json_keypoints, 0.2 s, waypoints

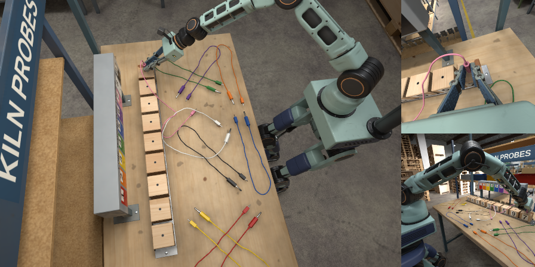R 739 -339 104, 77 0 -64, 0 -100 0, 16. Base. Camera 664 421 1008, -10 -40 -91, -99 16 4
{"arm": {"points": [647.1, -339.3, 180.7, 738.9, -321.0, 103.5, 739.1, -356.9, 103.5]}, "base": [0.0, 0.0, 0.000]}

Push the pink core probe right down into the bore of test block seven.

{"arm": {"points": [645.5, -339.1, 183.7, 737.4, -328.7, 106.5, 737.4, -348.7, 106.5]}, "base": [0.2, 0.0, 0.000]}
